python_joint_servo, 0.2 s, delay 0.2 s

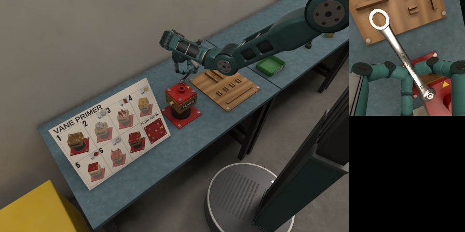R joints 2 35 59 -44 -91 -123, 520 -117 161, -31 -13 -94, -37 93 -1, 7, tips 0 -8 135, 18 10 137, -7 4 136. Torso joints 832. Base. Camera 96 670 950, 34 -52 -78, -85 -53 -2
arm.servo_j([0.042, 0.605, 1.023, -0.774, -1.584, -2.149])
arm.gripper.move(0.007)
arm.move_thumb(0.000, -0.008, 0.135)
arm.move_index(0.018, 0.010, 0.137)
arm.move_middle(-0.007, 0.004, 0.136)
torso.move(0.832)
base.move(0.000, 0.000, 0.000)

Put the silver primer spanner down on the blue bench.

arm.servo_j([0.047, 0.609, 1.018, -0.777, -1.627, -2.104])
arm.gripper.move(0.000)
arm.move_thumb(0.000, -0.007, 0.135)
arm.move_index(0.012, 0.007, 0.133)
arm.move_middle(-0.003, 0.002, 0.133)
